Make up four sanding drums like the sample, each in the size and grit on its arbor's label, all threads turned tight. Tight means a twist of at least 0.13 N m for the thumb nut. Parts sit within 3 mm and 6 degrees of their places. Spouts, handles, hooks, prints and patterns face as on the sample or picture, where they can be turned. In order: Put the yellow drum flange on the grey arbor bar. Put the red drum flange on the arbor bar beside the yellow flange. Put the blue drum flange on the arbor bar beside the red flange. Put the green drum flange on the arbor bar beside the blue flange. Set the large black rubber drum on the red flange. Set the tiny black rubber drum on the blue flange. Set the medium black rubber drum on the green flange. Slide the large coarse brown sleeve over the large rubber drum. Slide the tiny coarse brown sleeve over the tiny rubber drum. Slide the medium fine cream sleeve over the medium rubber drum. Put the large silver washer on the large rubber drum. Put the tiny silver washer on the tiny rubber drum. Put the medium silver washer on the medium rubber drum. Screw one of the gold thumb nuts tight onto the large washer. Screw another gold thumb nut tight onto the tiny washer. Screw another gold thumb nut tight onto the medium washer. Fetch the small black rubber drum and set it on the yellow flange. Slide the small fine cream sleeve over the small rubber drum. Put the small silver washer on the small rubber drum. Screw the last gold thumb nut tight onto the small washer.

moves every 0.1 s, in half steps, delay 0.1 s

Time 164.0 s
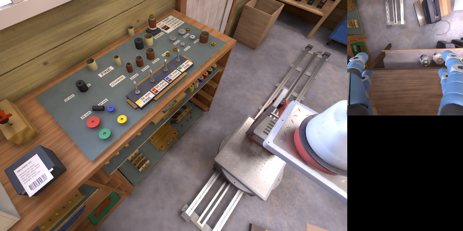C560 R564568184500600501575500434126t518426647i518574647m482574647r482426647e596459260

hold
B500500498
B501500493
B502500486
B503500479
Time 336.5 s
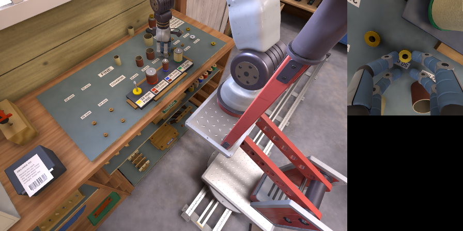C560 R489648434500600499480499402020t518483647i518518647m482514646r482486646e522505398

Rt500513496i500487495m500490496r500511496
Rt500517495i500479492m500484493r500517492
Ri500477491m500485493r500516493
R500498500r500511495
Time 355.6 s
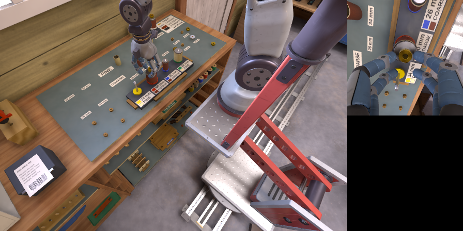C560 R474626378501600500589499455028t518478647i518522647m482522646r482478646e529489360

R498500501500514500500t500505500i500495500m500496500
R497500503500522500500t500502499i500499499m500498500r500501500
R494500505500556500500t500506498i500491497m500493498r500506498
R491502511500592500500t500511495i500484494m500487495r500514495
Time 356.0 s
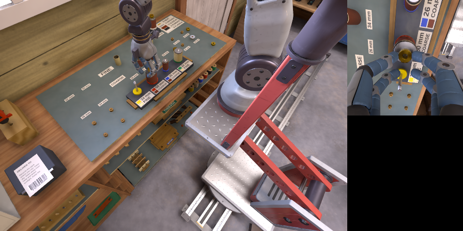C560 R474626378501600500584499445021t518482647i518519647m482518646r482483646e529489361

R490502513500610500500t500515493i500479491m500482492r500518492
R493500516500614500500t500514494i500481492m500487494
R497500518502614499500t500515495m500492497r500508497
R500500518502614499500t500514495
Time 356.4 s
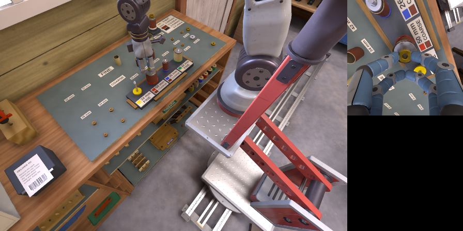C560 R472626381501600499525499403017t518484646i518517646m482506642r482494642e528490362

R504500517500614500500m500494498r500506498
R509500516500614500500t500512495i500483494m500495498r500505498
R512500514500614500500t500511496i500485495m500498499r500503499
R515500511500614500500t500509497i500487496m500499500r500501500
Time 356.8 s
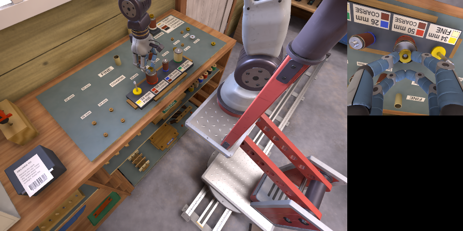C560 R473626385501600499445500416017t518484647i518517646m482506642r482494643e528490364

R516500510500616500500t500508497i500488496m500501500r500499500
R518500506502616499500i500489496m500501500r500499500
R517500501502614499500t501506498i500490497m500502501r500498501
R516500497500614500500i500491497m500502501r500498501
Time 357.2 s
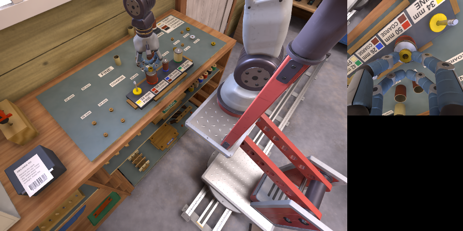C560 R476626387501600499401501485018t518484647i518518647m482508643r482493643e530489364

R516500494500614500500
R516500491500614500500
R512500487500614500500m500501500r500499500
R510500484500614500500
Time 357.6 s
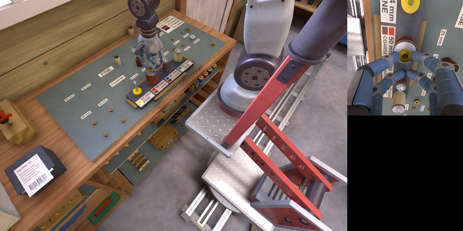C560 R480626386501600499423501563018t519484647i518518647m482509644r482491644e532488363

R507500484502614499500i500492498
R503500482502616499500i500491497
R499500483500616500500
R496500483500614500500i500490497m500499500r500501500
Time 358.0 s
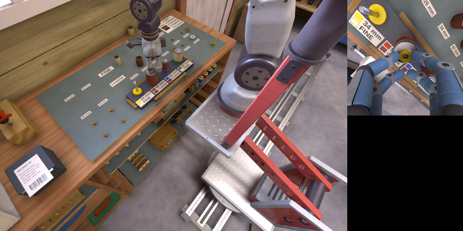C560 R481626382501600500495500600018t519484647i518518647m482510644r482491644e533488362

R491500484500614500500
R488500486500616500500t500507497
R485500489500616500500
R485500492500614500500
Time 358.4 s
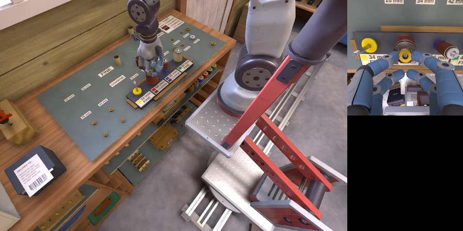C560 R480626379501600500571499570018t519484647i518518647m482509644r482491644e533488360

R483500496500614500500
R483500499500608500500
R490500501500568500500
R497500500500526500500
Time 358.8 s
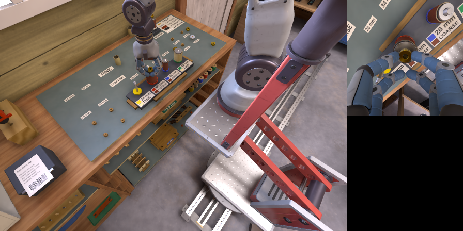C560 R476626378501600499600499496018t519484647i518518647m482509644r482492644e530489360

hold
hold
R500500500500498500500t500506498i500492498
R500500500500496500500t500502499i500497499
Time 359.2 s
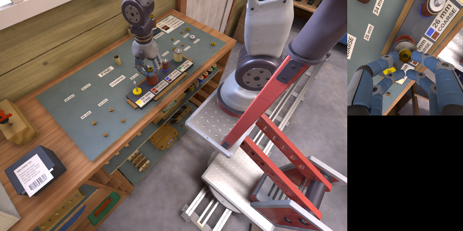C560 R476626378501600499599499484018t519484647i518518647m482509644r482492644e530489360

R502500499500492500500t500499500i500501500
R503500500500490500500m500501500r500499500
R503500500500482500500t500499500i500501500m500502500r500498500
R504500499500470500500t500499500i500501500
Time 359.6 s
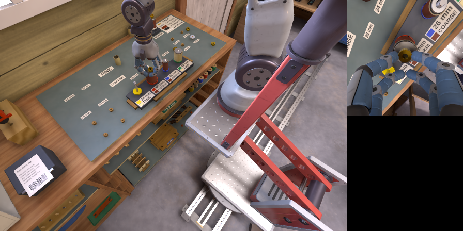C560 R476626378501600499599499489021t519482647i518519647m482509644r482492644e530489360

R510500499500438500500t500497500i500503500m500504500r500496500
R515500503500406500500t500496499i500505499m500507501r500492501
R516500507500390500500t500497500m500509502r500490502
R516500510500388500500i500501500m500508502
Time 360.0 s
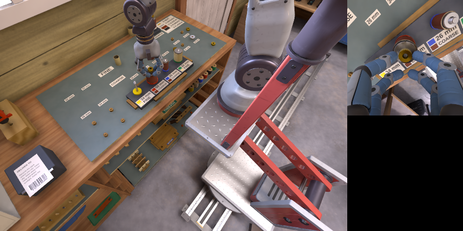C560 R478626378501600499595499532026t519479647i518522647m482513644r482487644e532488360

R513500512500386500500r500494502
R510500515498386501500m500503501
R506500516498386501500i500499500
R503500519500388500500
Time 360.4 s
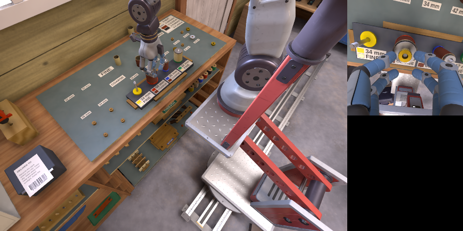C560 R481626380501600499540500592029t519478647i518523647m482521646r482479646e533488361

R500500518500386500500
R496500517500386500500
R492500515500386500500
R489500515500386500500
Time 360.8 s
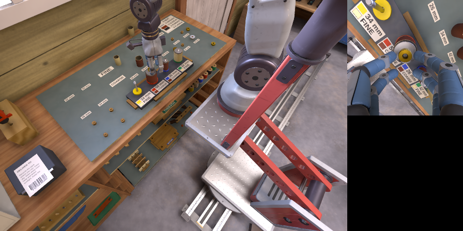C560 R481626384501600499460501591029t519478647i518523647m482521646r482478647e533488362

R488500513500386500500
R487500509500388500500
R483502504500388500500
R482500500500386500500
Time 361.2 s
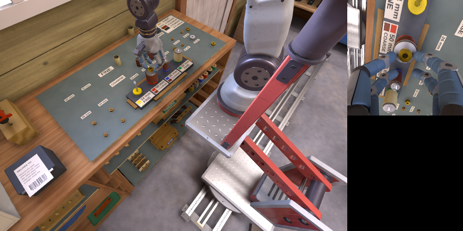C560 R478626387501600500405501532029t519478647i518523647m482521646r482478647e531489364

R482500497500386500500
R483500496500386500500
R485502492499386498500
R487500488499386498500
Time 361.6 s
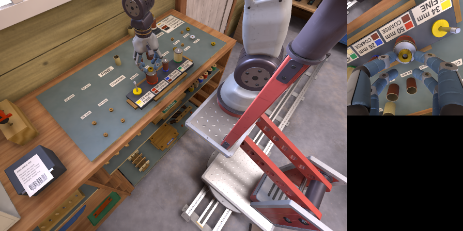C560 R474626386501600500413501452029t519478647i518523647m482521646r482478647e529490364

R490500485498388501500
R493500485498388501500
R496500483500386500500
R500500482500386500500
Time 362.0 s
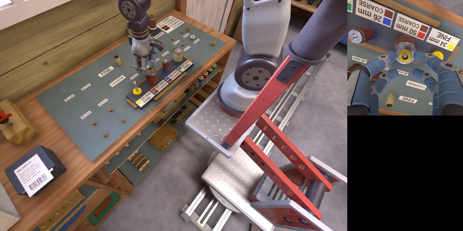C560 R472626383501600499476500403029t519478647i518523647m482521646r482478647e527490363

R504498483498386501500
R507500484498388501500
R511500485500388500500
R512500490500394500500
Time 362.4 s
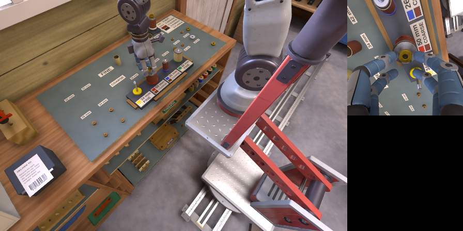C560 R473626380501600499556499417029t519478647i518523647m482521646r482478647e528490361

R508500494500432500500
R503500497500474500500
hold
hold
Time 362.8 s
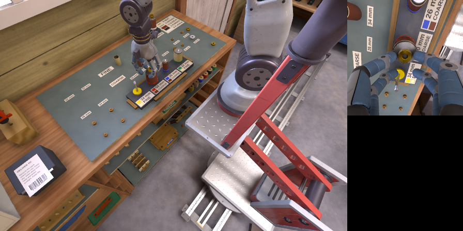C560 R474626378501600500589499455029t519478647i518523647m482521646r482478647e529489361

R500500500500506500500t500503500i500498500m500499501r500502500
R498500501500512500500t500506500i500495500m500496500r500505500
R498500501500514500500i500495500
R497500503500522500500t500505500i500495500m500495500r500505500
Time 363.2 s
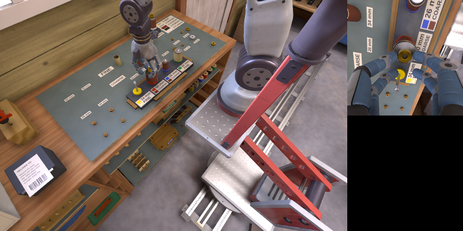C560 R474626378501600500587499452025t519480647i518521647m482521647r482480647e529489361

R494500505500556500500t500504499i500497499m500497499r500503499
R491502511500592500500t500509496i500489496m500490496r500509496
R490500513500610500500t500512494i500484493m500486494r500514494
R493500516500614500500t500510496i500488495m500490496r500509496
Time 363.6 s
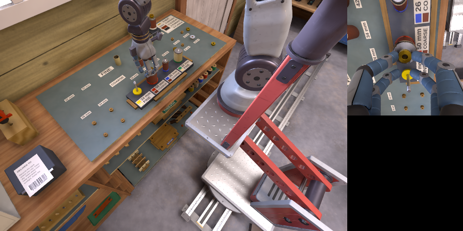C560 R473626379501600500562499422019t519483647i518518646m482515645r482486645e528490361

R497500518500614500500t500510496i500487495r500506498
R500500518502614499500t500511496i500485495m500496499r500504499
R504500517502614499500t500512495i500483493m500494497r500506497
R509500516500616500500i500482493m500493497r500507497
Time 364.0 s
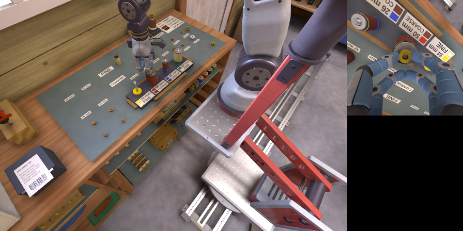C560 R472626383501600499484500401018t519484646i518518646m482507642r482494642e527490363

R510498515500616500500i500483493m500494497r500506497
R513498512500614500500t500511496m500495498r500505498
R515500508502614499500
R518498506502614499500
